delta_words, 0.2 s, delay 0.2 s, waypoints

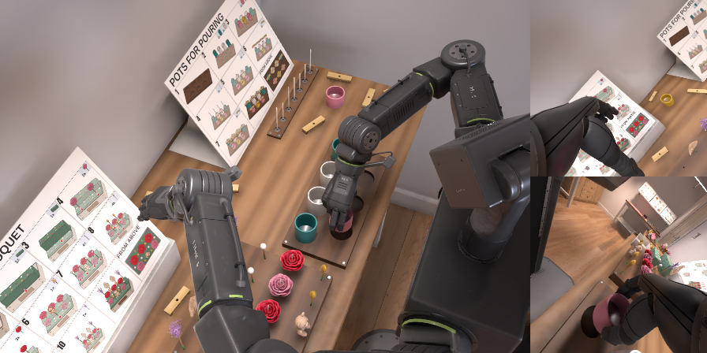R 129 1115 700, -2 100 1, -42 0 -91, 45, tips 13 11 104, 20 68 105, 5 69 105, -9 36 47, -18 35 43. L -191 861 539, 0 100 0, 83 0 -56, 81, tips 13 10 103, 18 -89 104, 3 -90 105, -11 -90 102, -24 -88 86. Base. Camera 1993, -3 81 59, 100 4 0

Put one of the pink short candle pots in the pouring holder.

R right 4 down 23 tipaway 0 close 15t501515498i499492499m500493499r500500500l500500500 L right 0 B500500500
